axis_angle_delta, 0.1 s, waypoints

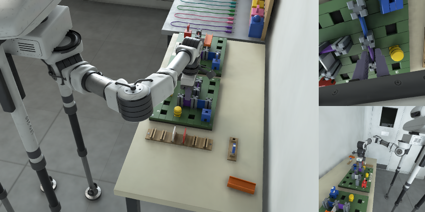R 649 154 901, 1 0 -100, -4 -100 0, 15. Base. Camera 760 -872 1807, -16 71 -69, 98 22 0

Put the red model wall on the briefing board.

position: 0.2 -0.7 1.0; rotation: -0.04 -0.01 -1.00 3.7
base: 0.0 0.0 0.0
